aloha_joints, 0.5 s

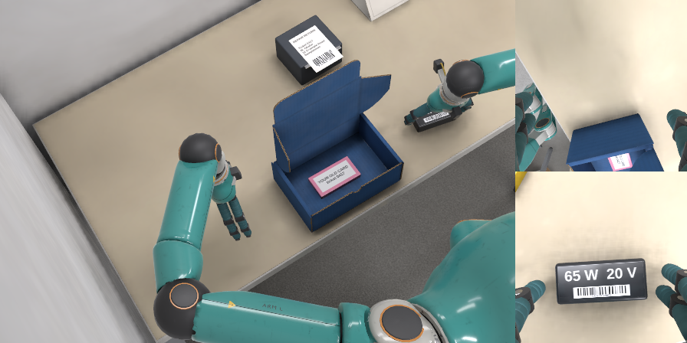R joints 75 65 -67 115 -120 80 -7, 492 -221 839, 30 -7 -95, -23 -97 0, 112, tips 0 -65 146, 12 67 147, -12 63 147. L joints 95 77 -80 95 -74 75 17, 510 285 931, 0 -17 -99, 94 -34 5, 126, tips 0 75 145, 12 -74 146, -12 -74 147. Torso joints 452. Base. Camera -159 493 2315, 44 -18 -88, -52 -85 -9
[1.653, 1.346, -1.393, 1.657, -1.297, 1.316, 0.291, 1.00, 0.000, 0.075, 0.145, 0.012, -0.074, 0.146, -0.012, -0.074, 0.147, 1.310, 1.134, -1.178, 2.013, -2.089, 1.391, -0.125, 0.89, 0.000, -0.065, 0.146, 0.012, 0.067, 0.147, -0.012, 0.063, 0.147, 0.452, 0.000, 0.000, 0.000]

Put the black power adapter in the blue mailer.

[1.653, 1.346, -1.393, 1.656, -1.296, 1.316, 0.291, 1.00, 0.000, 0.076, 0.145, 0.012, -0.074, 0.147, -0.012, -0.074, 0.147, 1.290, 1.120, -1.190, 1.991, -2.115, 1.366, -0.138, 0.82, 0.000, -0.060, 0.146, 0.012, 0.058, 0.148, -0.012, 0.057, 0.147, 0.452, 0.000, 0.000, 0.000]
